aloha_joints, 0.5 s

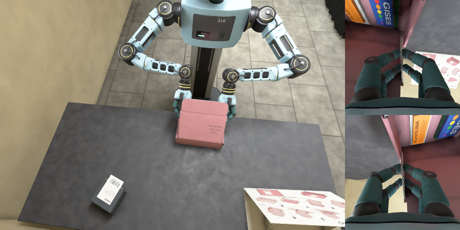R joints 62 42 -84 125 22 -87 3, 490 -111 909, 69 -4 -73, 15 98 9, 0, tips 18 -7 130, 19 6 130, -19 9 130, -19 -4 131. L joints 65 43 -86 124 24 -85 3, 496 110 912, 69 2 -73, -12 99 -9, 0, tips 19 5 129, 19 -9 128, -19 -7 130, -19 7 128. Torso joints 691. Base. Camera 972 -67 1807, -46 -9 -88, -13 99 -3
[1.131, 0.746, -1.503, 2.172, 0.419, -1.477, 0.045, 0.00, 0.019, 0.005, 0.129, 0.019, -0.009, 0.128, -0.019, -0.007, 0.130, -0.019, 0.007, 0.128, 1.076, 0.741, -1.468, 2.183, 0.382, -1.515, 0.053, 0.00, 0.018, -0.007, 0.130, 0.019, 0.006, 0.130, -0.019, 0.009, 0.130, -0.019, -0.004, 0.131, 0.691, 0.000, 0.000, 0.000]

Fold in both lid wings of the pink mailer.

[0.915, 0.732, -1.786, 2.139, -0.406, -1.478, 0.323, 0.00, 0.019, -0.004, 0.125, 0.019, 0.004, 0.121, -0.019, 0.012, 0.119, -0.019, -0.012, 0.118, 0.872, 0.728, -1.761, 2.136, -0.428, -1.499, 0.332, 0.00, 0.018, 0.007, 0.123, 0.019, -0.014, 0.119, -0.019, -0.012, 0.118, -0.019, 0.020, 0.115, 0.691, 0.000, 0.000, 0.000]
